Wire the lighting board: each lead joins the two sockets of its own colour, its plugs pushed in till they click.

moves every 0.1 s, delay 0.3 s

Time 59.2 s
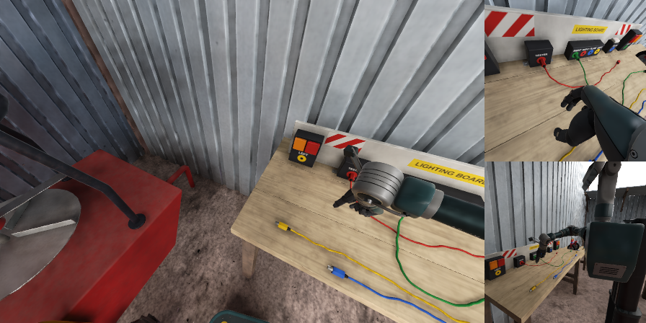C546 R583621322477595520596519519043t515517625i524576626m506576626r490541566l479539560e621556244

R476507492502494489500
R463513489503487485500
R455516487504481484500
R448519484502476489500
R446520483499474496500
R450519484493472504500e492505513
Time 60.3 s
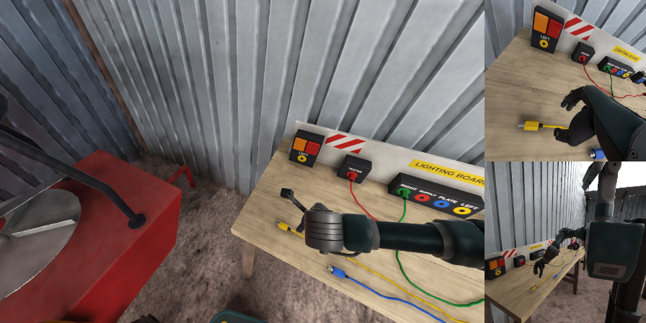C546 R548635311483598506569508572043t515517625i524576626m506576626r490541566l479539560e612562264

hold
hold
hold
R497507506500501500500t500503500i500496500m500497500
R496515513t500504499i500497499m500498499
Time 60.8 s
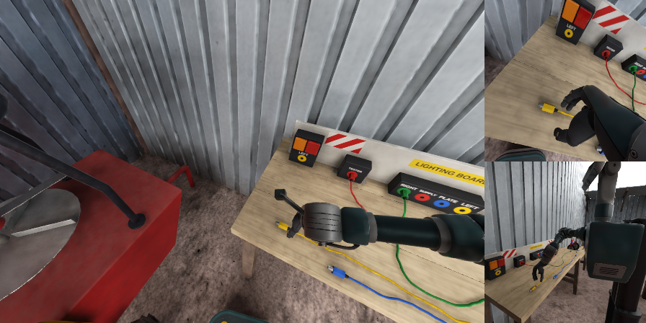C546 R542637310476597495561519577043t515517625i524576626m506576626r490541566l479539560e612562264

R494523516500502499500t501513498i499494499m500494498r500500498l500501498
R495525514t500501500i500499500m500499500r500499500l500501500
R495524509t501508499i500495500m500495500r500500499l501500499
R497519504501501500500t500498501i501499500m500500501r500500501l501500501
R498512500t500504500i500495500m500494500
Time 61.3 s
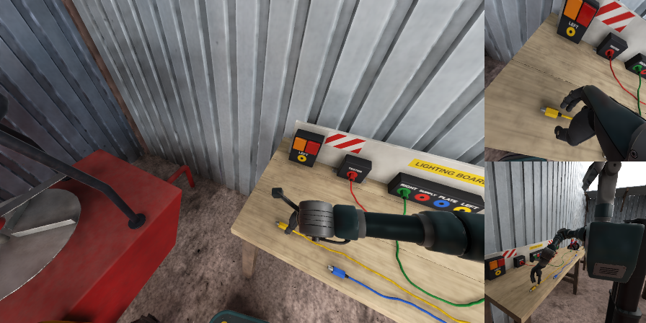C546 R541644315476597495562519576031t515525623i523571625m506572624r490541565l478539559e608566269

Rt499501501i500496500l500500501
R498504498t499503500i500496500
R498504498t500503500i500496500m500498501
Rt500504500i500496500m500498502
R498504497t500504500i500496500
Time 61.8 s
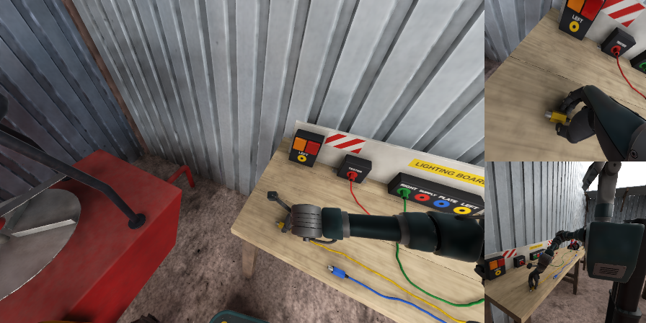C546 R541650317477597496563518575022t515528624i524566625m506565624r490540566l479539559e607570270

Rt500499500i500501500m500498502
Rt501509497i499497499m500500501r500500499l500500499
Rt502519494i499492498m500497499r500500497l500500497
Rt503526491i498488496m500493497l501500497
Rt502523492r500500497
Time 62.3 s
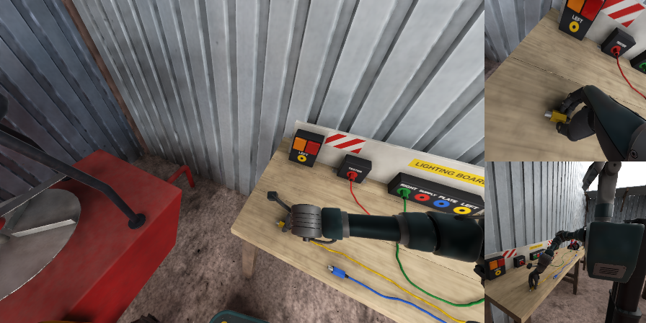C546 R541650318477597497563518575017t515529625i524563625m506560624r490540566l479539560e607570270

Ri498487495m500491496r500500497l501501498
Rt502523492i498487496l500500498
Rr500500497l500500498
R498502498t502523491r500500497l500500498
R498495499
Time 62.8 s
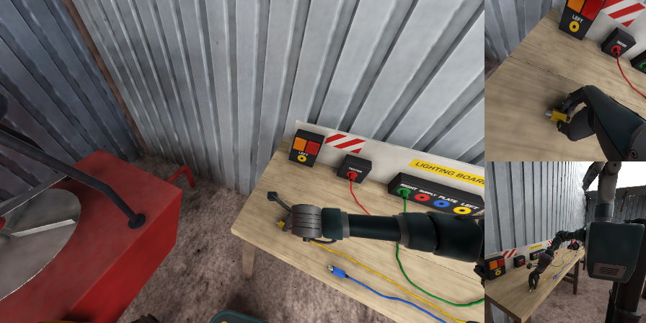C546 R541650318477597497563518575013t515532624i524561625m506560623r490540562l479540556e607570270

R499488501500501500500r499501498l500501498
R500482504504508497500t502520493i498489496m499492497r499501498l500501498
R500481505508516495500t502515495i498491497m499494498
R499481508513525492500t502516495r500501499l500501499
R500482511515532490500t503519493i498489496m500492496e472507530
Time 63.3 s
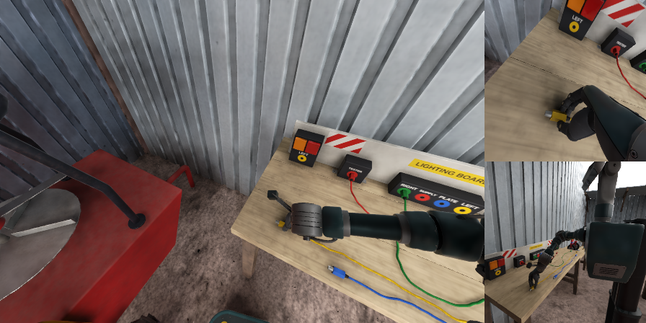C546 R541647318477597497565518574013t515532624i524562625m507561624r490541558l479540553e607568271

R501485516514535491500t503522492i499488496m500491496r500502499e465499536
R502487521511535494500t504523492i499487496e465488535
R504491525506533500500e471479528
R505493527503531505500m499490496e478477520
R506496527501530508500t503520493i497489496m499491496e484485513
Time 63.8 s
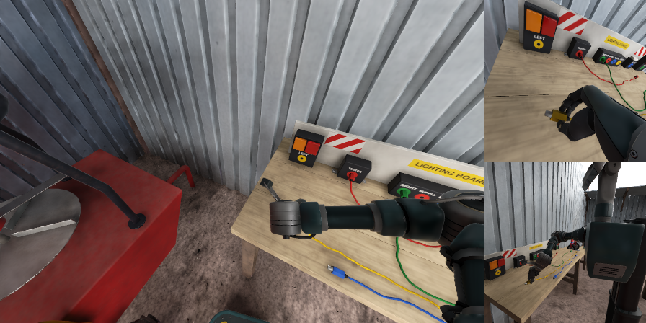C546 R542639325496596526594495534013t514532624i524561625m506560624r490542556l478541551e593569285

R506499527500530509500t504523491i497488495m499490495e487489510
R505501526500529512500e491498506
R505503525500527514500m500491496
R506506522501526514500
R505508518501525512500
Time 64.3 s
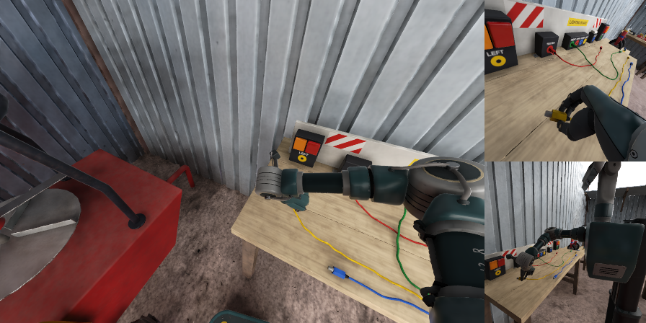C546 R546636338502595531599503485013t515532624i524561625m506560624r490543556l478541551e586561292

R503508515502520508500
R502508513502514504500t503516495i498491497m499494497
R502508512501507502500t503515495
R501507511
R501504506i499491497m500495498
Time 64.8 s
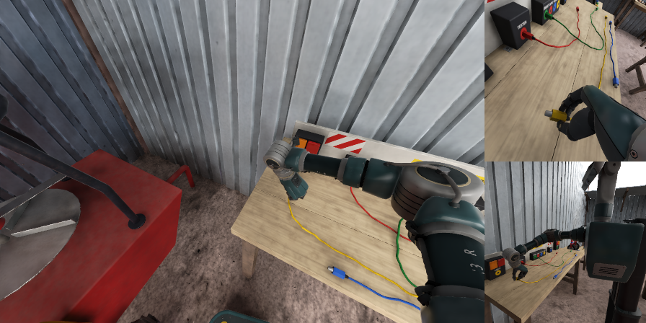C546 R549640350495594534578525442013t515532624i524561625m506560624r490543556l478541551e583567292

R500502501
hold
hold
B501500500
B507498500
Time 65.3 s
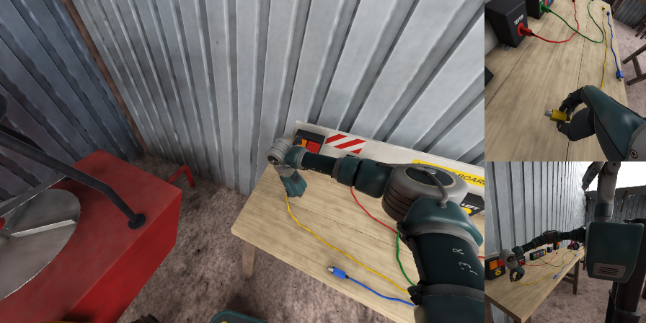C546 R550643353495594534575526439014t515532624i524561625m506560624r490543556l478541551e582569293

B519494500
R500500501500501500500 B531491500
B538489500
B537489500
B530491500
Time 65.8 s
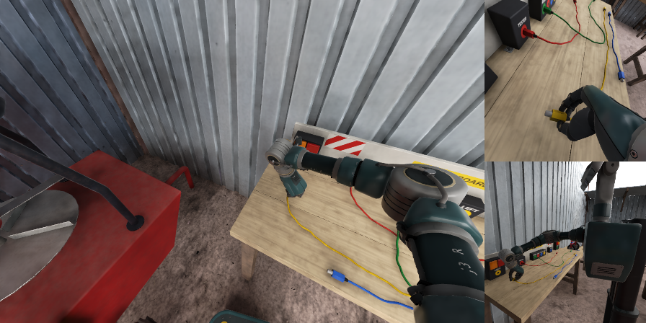C545 R550643354496594535575526439014t515532624i524561625m506560624r490543556l478541551e582569293

R497497496 B518495500
hold
hold
hold
hold
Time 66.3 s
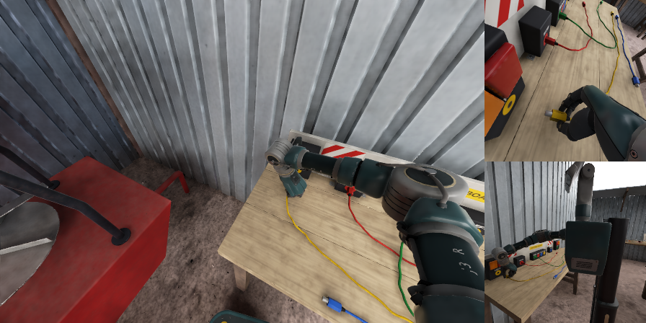C546 R549643352495594534575526439014t515532624i524561625m506560624r490543556l478541551e581568292

hold
hold
hold
hold
R501499504
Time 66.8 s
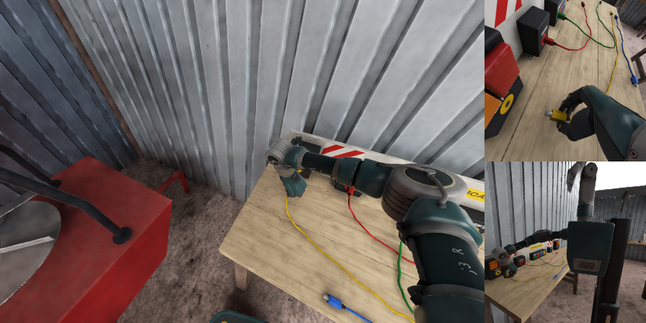C546 R550643353496594534575526439014t515532624i524561625m506560624r490543556l478541551e581569293

R504500510
R507501516
R509501520
R510501521
R509501520
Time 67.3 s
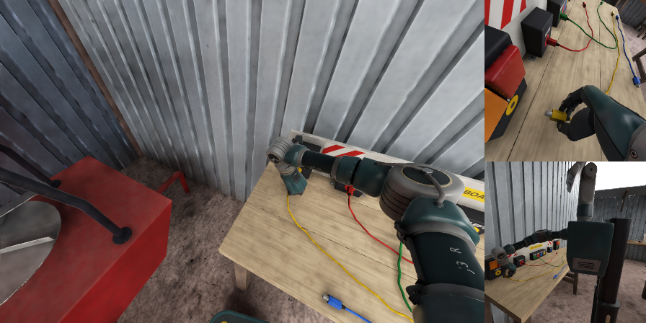C546 R552643357496594534575526439014t515532624i524561625m506560624r490543556l478541551e580569294

R508501518
R507500515
R505499512
R504499509
R502499506
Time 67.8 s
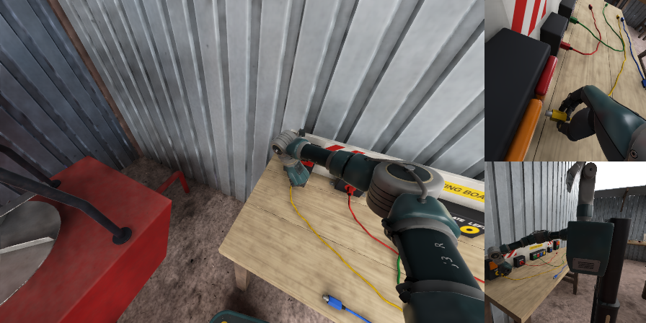C546 R557644366495594534575526439014t515532624i524561625m506560624r490543556l478541551e575569296

R502499505
R502498505499500501500
R502496507497500502500t504517495i498489497m500492497
R502495509495500502500t505520493i498488496m500491496
R503495510496499502500t505522492i498486495m500489495
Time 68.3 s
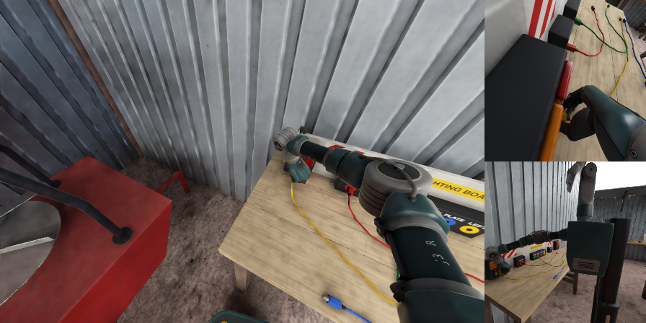C546 R559644371495594533574526438013t514532624i524562625m506561624r490543556l478541551e572570298

R503496509498499501500t504523491i498487496m500491496
R503497508501500500500
hold
R502497506
hold
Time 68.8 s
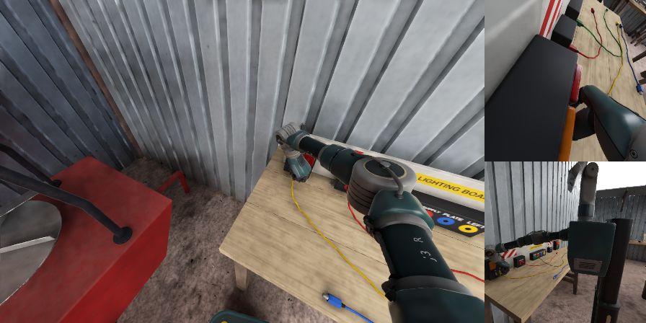C546 R559643372491596525574524437013t512535623i524563626m505563624r490543556l478541551e567571301

hold
R500498502
R498498499
R496499494
R494498489
